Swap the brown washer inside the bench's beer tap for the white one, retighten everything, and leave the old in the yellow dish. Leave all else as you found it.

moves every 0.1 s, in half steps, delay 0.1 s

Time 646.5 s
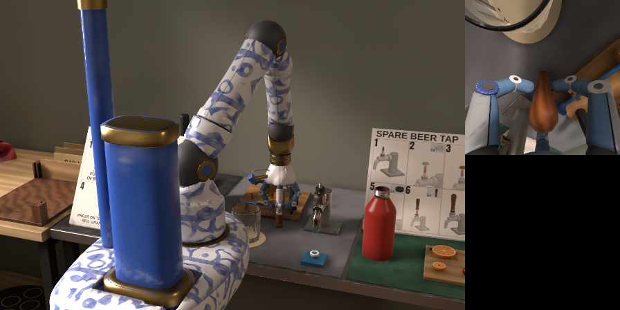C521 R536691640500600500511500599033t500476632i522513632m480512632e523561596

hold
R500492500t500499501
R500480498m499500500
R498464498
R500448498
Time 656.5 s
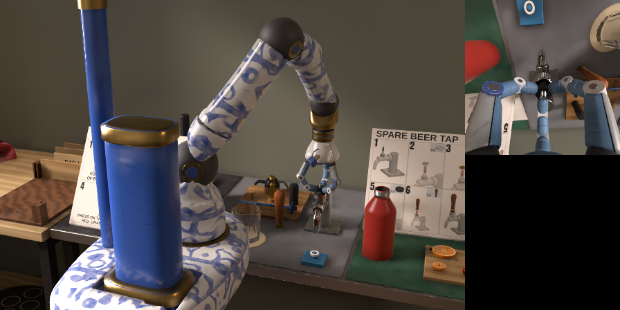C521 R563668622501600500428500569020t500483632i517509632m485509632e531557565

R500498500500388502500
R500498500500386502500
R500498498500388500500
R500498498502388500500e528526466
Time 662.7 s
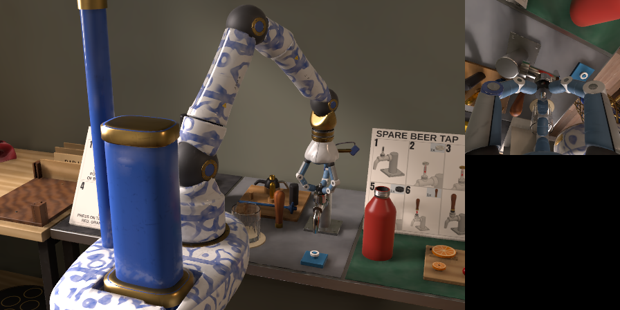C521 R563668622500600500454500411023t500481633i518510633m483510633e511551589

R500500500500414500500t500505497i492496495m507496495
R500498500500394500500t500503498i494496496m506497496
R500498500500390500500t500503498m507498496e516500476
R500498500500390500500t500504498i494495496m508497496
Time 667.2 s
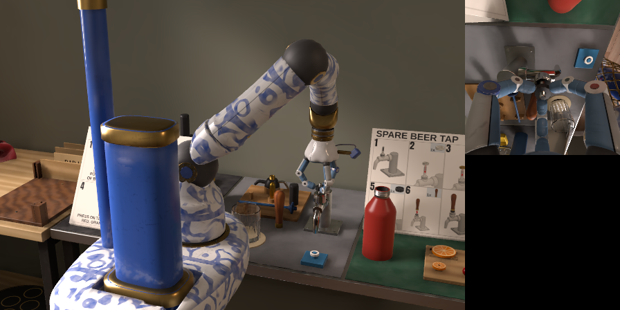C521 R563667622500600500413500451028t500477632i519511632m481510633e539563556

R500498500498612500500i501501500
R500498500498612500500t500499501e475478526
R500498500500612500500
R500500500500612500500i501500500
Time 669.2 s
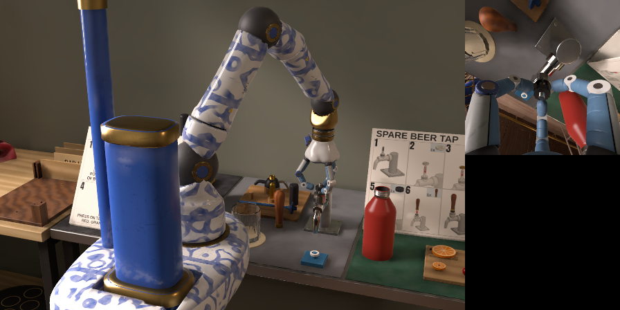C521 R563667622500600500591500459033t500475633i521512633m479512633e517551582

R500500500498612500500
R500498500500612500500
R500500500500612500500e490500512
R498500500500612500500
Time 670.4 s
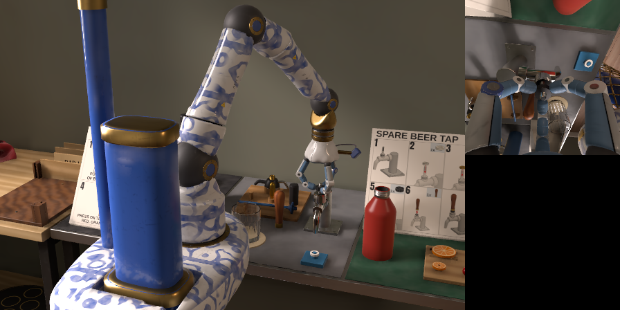C521 R563668622500600501428501430023t500481633i518510633m483510633e510552591

R500500500500498500500t500501498i496499498m503498498
Rt500503496i493497495m506496495
Rt500505495i490495493m509495493
Rt500505497i491495494m509495494
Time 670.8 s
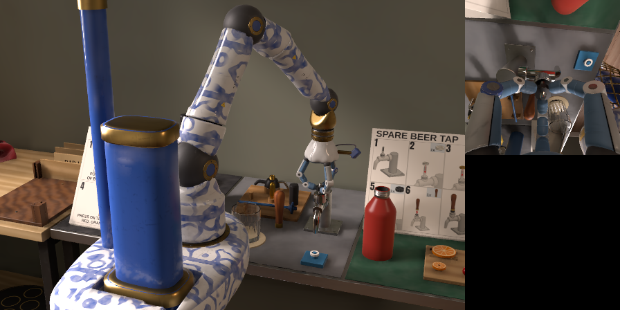C521 R563668622500600500428500431021t500482632i517510633m484509633e510552591

Rm508496495
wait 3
R502496502
hold
hold
R500496500500456500500
R500496500500412500500e514496480
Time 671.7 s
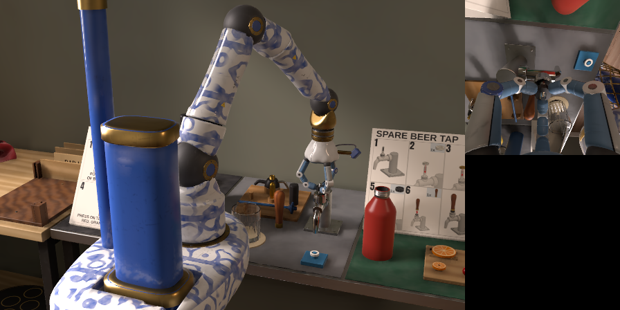C521 R563668622500600500428500430020t500483632i516509632m485509632e510552591

R500496500500392500500
R500496500500392500500
R500496500500392500500
R502496500500392502500
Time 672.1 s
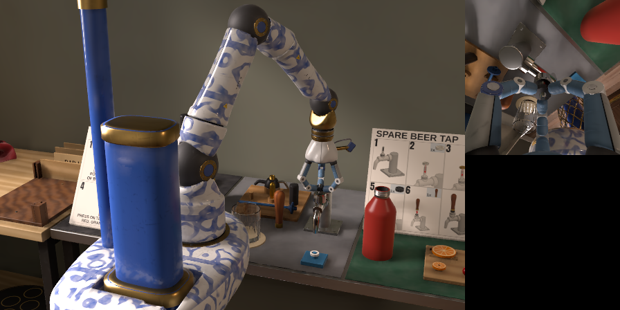C521 R563668622501600500490500401020t500482632i516509632m484509632e513551587

R502496500500392502500
R500496500502392500500
R500496500502390500500e514500476
R500496500500392500500i493494495m509496494
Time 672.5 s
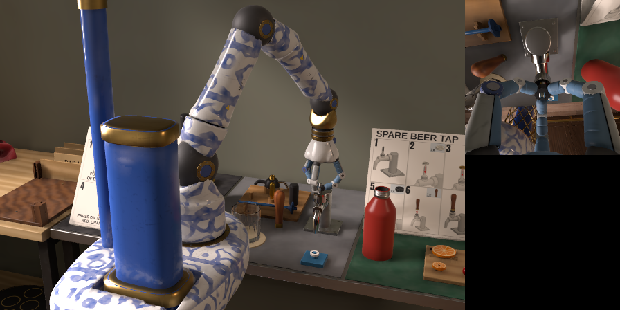C521 R563667622500600500563500423020t500482632i515509632m484508632e515551584

R500496500500392500500
R500496500500392502500
R500496500500392502500
R500496502500392500500
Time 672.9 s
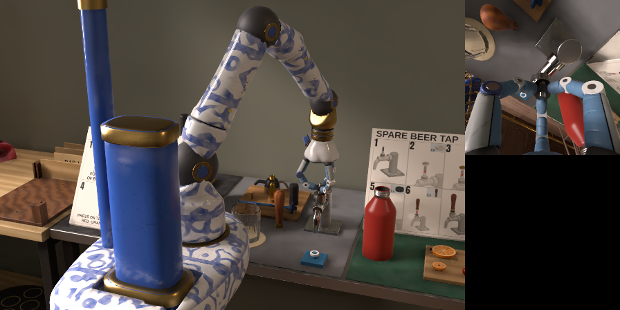C521 R563667622500600500600500501020t500482632i516509632m484508632e519552579

R500496502500392500500e518504477
R500496500500392500500
R500496500502392502500
R500496500500392502500
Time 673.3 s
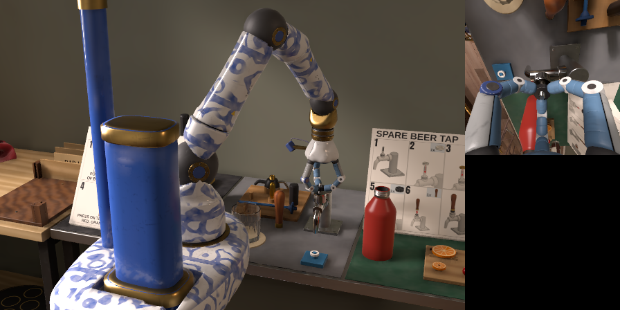C521 R563667622501600500577500564020t500481632i516508632m484508632e522552575

R500496500500392500500
R500496500500392500500
R500496500500392500500e521510473
R500496500500392500500
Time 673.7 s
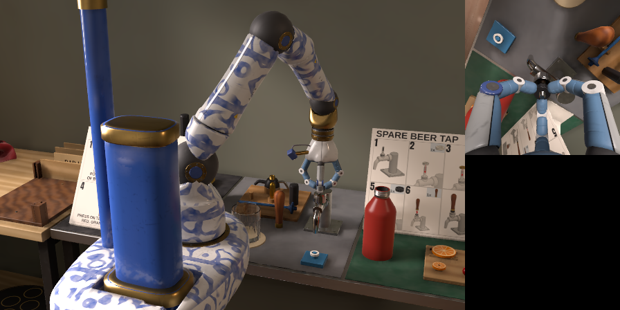C521 R563667622500600500509500600020t500481632i516508632m484508632e525553571

R500496500500392500500
R500496500500392502500
R500496500500392502500
R500496500502392500500
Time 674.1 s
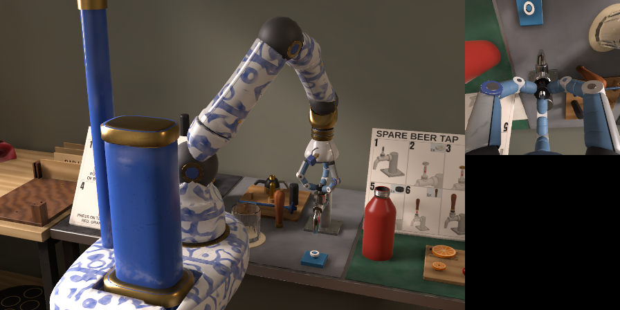C521 R563667622500600500436500576020t500481632i516508632m485508632e530556566

R500496500502392500500e526518468
R500496500500392500500
R502496500500392500500
R500496500500392500500
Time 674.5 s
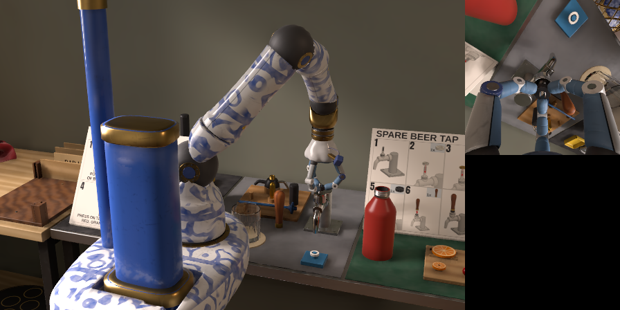C521 R563667622500600500400500498020t500482632i516508632m485508632e536561559

R500496498500392500500
R500496500500392500500e530532469
R500496500500392502500
R500498498500400502500i492495494m507496496
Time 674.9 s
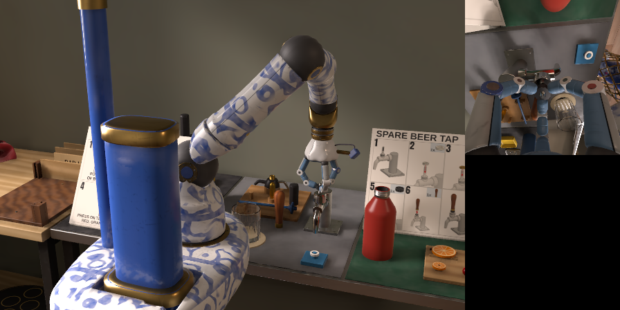C521 R563667622501600500424501435020t500482632i516508632m485509631e540565554

R500500500500436500500
R500500500500474500500
hold
hold
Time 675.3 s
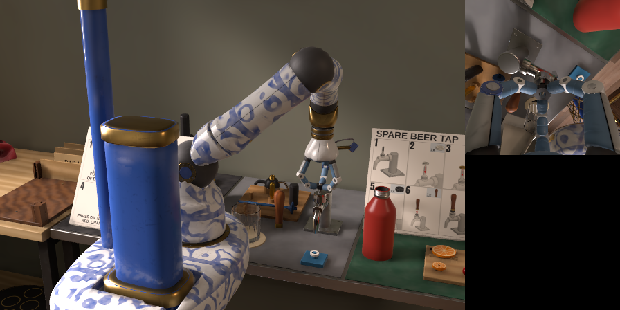C521 R563666622500600500463500407020t500482632i516508632m485509632e544570551

hold
hold
R500502500
hold
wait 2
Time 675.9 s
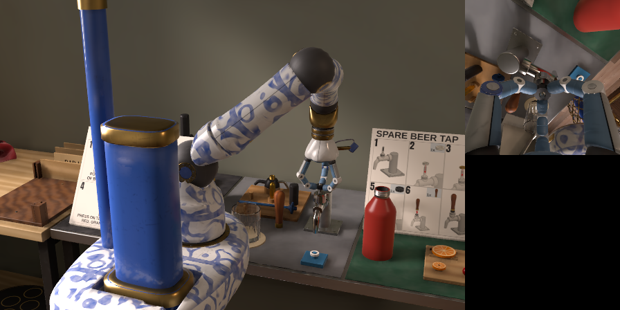C521 R563667622500600500463500407020t500482632i516508632m485509632e544570551

R500498500
R500494500
R500490500
R500488500
R500488500i492497495
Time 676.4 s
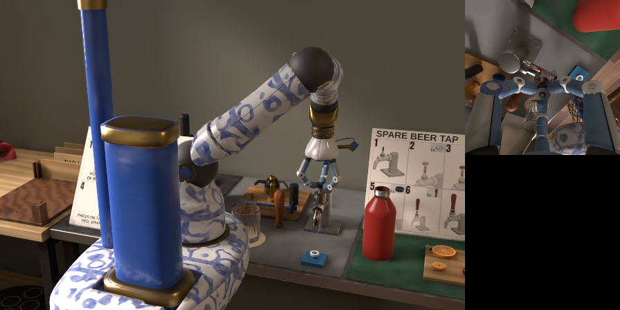C521 R563665622500600500463500407020t500482632i516508632m485508632e544569551

R500488500
R500488500
R500488500
R500490500
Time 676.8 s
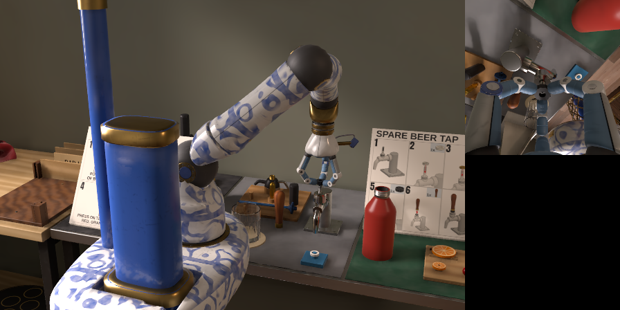C521 R563663622500600500463500407020t500482632i516508632m485508632e543568550

R500490500
R500492500
hold
hold
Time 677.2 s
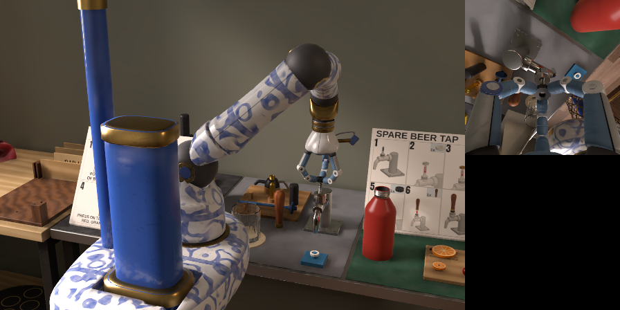C521 R563661622500600500463500407020t500482632i516508632m485508632e542567550

hold
R502488513500512500500
R508478526502528498500
R516478547505552497500
R521486565507572495500
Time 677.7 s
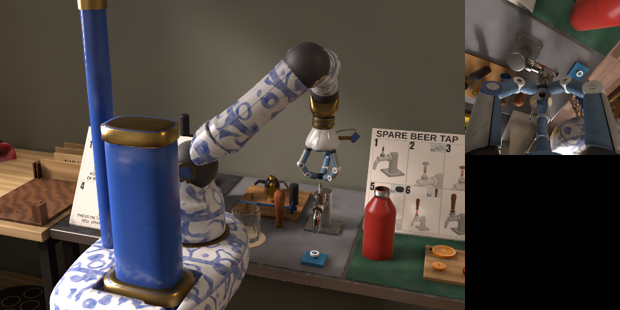C521 R564658626501600501450501413020t500482632i516508632m485508632e541566555

R524492575509584495500
R524494575511590494500e495496562
R524496571513594494500e494498558
R523498569517594497500
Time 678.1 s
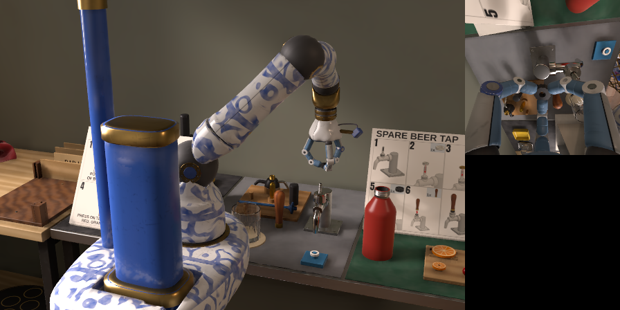C521 R569657639505600505413507451020t500482632i516508632m485508632e540565565

R521500567516594501500
R521504565513594504500
R521510565513594506500
R520516562513596508500
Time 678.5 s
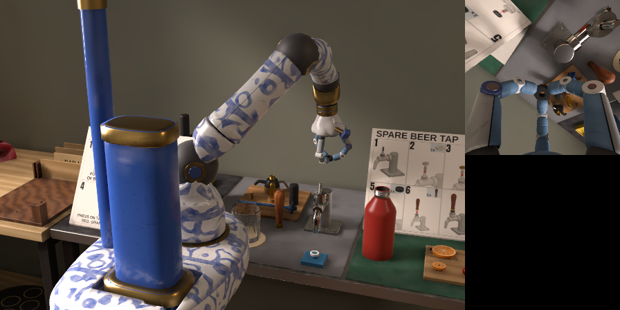C521 R573657653509599510402508518020t500482632i516508632m485508632e539566577

R518524558511596508500
R519532554510596510500e504536560
R516542549508594510500e507542556
R515550543506594511500
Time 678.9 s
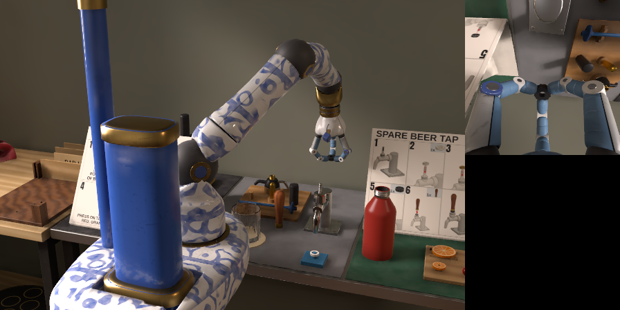C521 R578663667510599511443496582020t500482632i516508632m485508632e540575593

R512556539502594513500
R511564532500596514500
R508570524498594512500
R507574519496594511500
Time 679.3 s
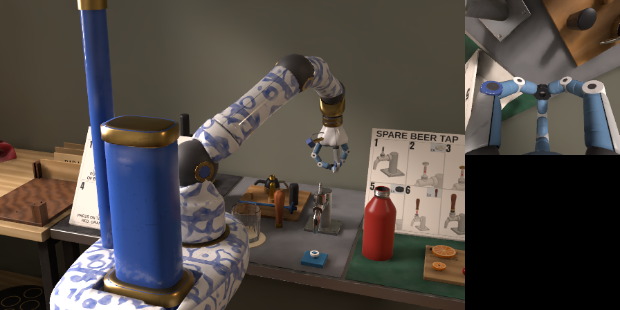C521 R580674674506600507501493600020t500482632i516508632m485508632e540583603

R506578515494592509500
R502582511495584507500
R501576504497562504500
R500564500500538500500
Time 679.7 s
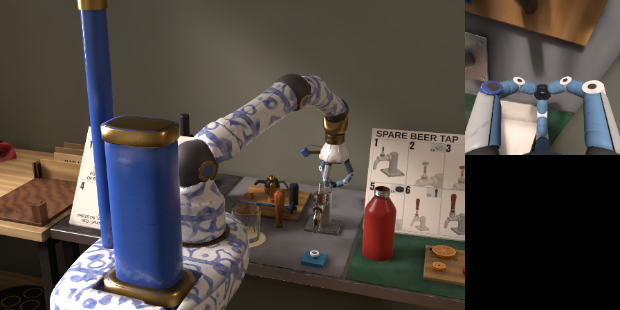C521 R582690677500600500562499578020t500482632i516508632m485508632e540598614

R500548498500516500500
R500532500500504500500
R500516500
R500506500i492495495m507495496
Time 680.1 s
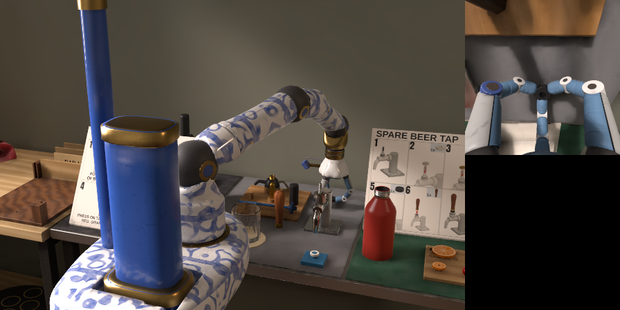C521 R582702678500600500575500566020t500482632i516508632m485508632e540605616

R500500500
hold
hold
R500502500
R500506500
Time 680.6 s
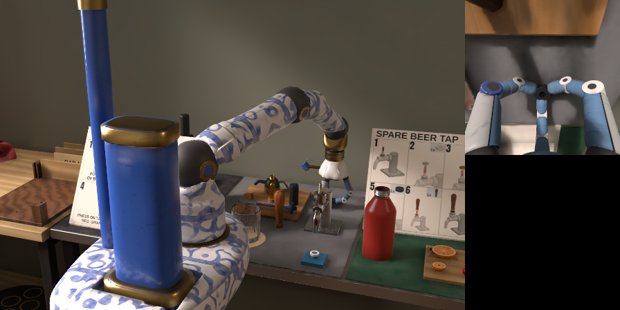C521 R582702678500600500575500566020t500482632i516508632m484508632e540605616

R500506500
R500506500
R500506500
R500506500
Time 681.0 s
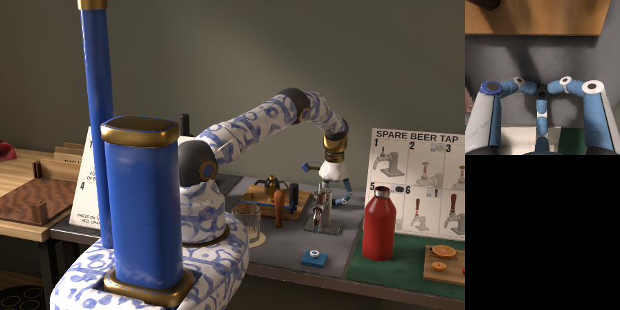C521 R582703678500600500575500566020t500482632i516508632m484508632e540606617

R500506500
R500506500
R500500500
hold
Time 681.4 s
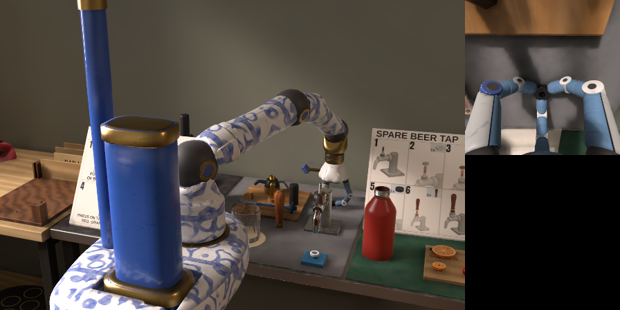C521 R582704678500600500575500566020t500482632i516508631m484508632e541607617

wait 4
Ri493496495m507496496
Rt500502499i496498498m503498498
Rt500499500i499500500m501500500
Ri501500500m499500500
Rt500498500i502501500m499501500
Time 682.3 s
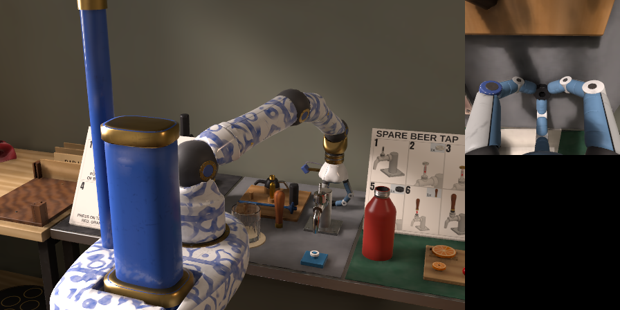C521 R582704678500600500575500566023t500480632i517509632m483508632e540607617

Rt500498500i502501500m498501500
Rt500497500i503502500m497502500
Rt500495500i505504500m494504500
Rt500494501i505504501m494505501
Rt500495501i505504501m495505501
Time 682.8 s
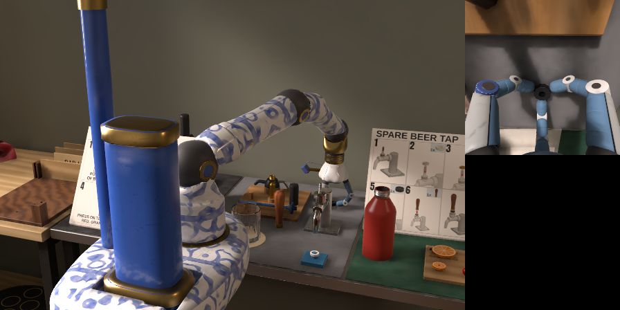C521 R582704678500600500575500566031t500476632i521511632m480511632e541607617

Ri503503501
R500490498t500492501i507505501m493505501
R500472498t500490501i508506501m491505501
R498448498502518498500t500495500i505503500m495502500
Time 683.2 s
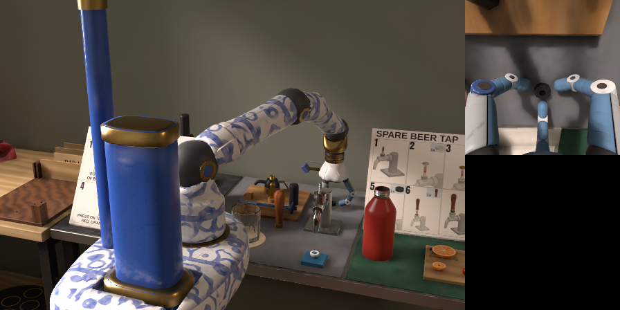C521 R582703677500600500575500566045t500469633i526515633m474516633e541607617

R498426498502546498500t500501500i501500500m500499500
R497408493507570497500i498498500
R494402489511586496500
R493402481513594494500
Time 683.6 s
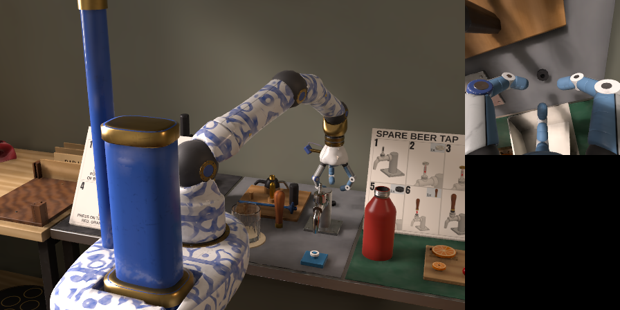C521 R581687677503600504594496535049t500468633i528516633m472516633e538594614

R492408474515596496500
R489418468514596500500
R485424459513598504500
R482436450511598508500
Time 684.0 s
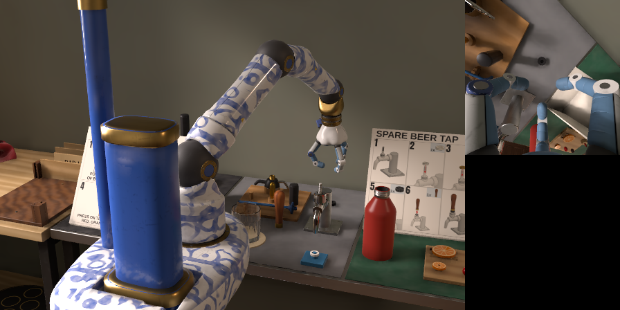C521 R579666670510599511590496457047t500468633i527516633m472516633e526570606

R482444442510598510500e457440464
R479458435508596510500e460448463
R476470429506596511500
R475482423504596513500
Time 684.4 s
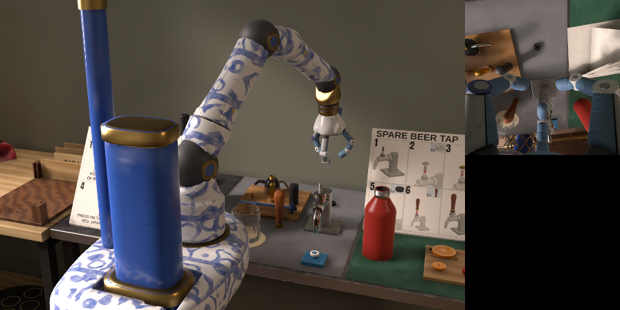C521 R575658658511599511548505413047t500468633i527516633m472516633e519561600

R473492418500598514500
R474500416497598516500
R472502414493596517500
R469506409493594515500
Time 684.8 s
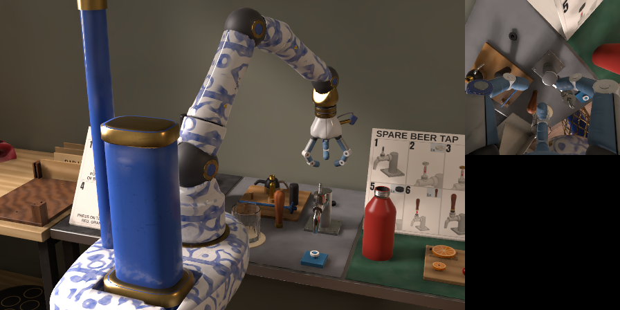C521 R569656641507600506478508403047t500468633i527516633m472516633e510554594

R469510407492588513500
R475524423492570509500
R485542455495542503500
R495548481498520502500
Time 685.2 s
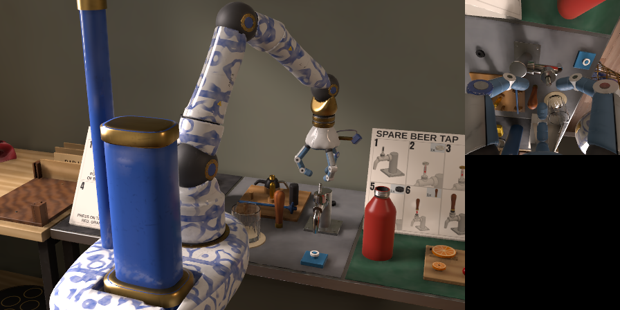C521 R563661623501600501427501431047t500468633i527516633m472516633e506550590

R499542492
R500526498
hold
hold
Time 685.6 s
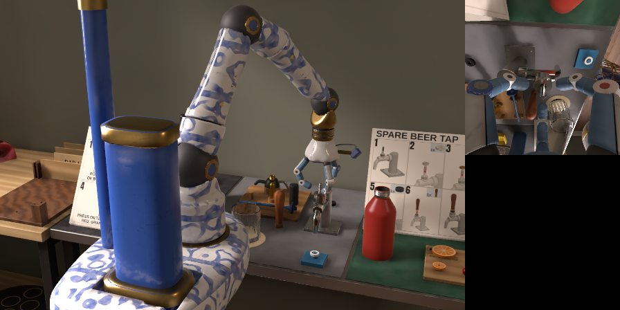C521 R563667622500600500425500433047t500468633i527516633m472516633e508552593

hold
R500512500
R500526500
R500532500
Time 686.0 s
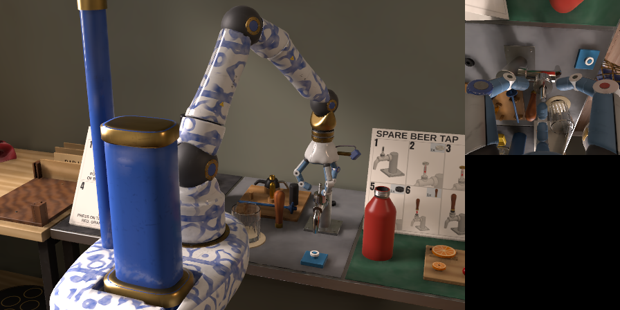C521 R563669622500600500426500433047t500468633i527516633m472516633e509552593

R500528500
R500516500
R500504500
hold
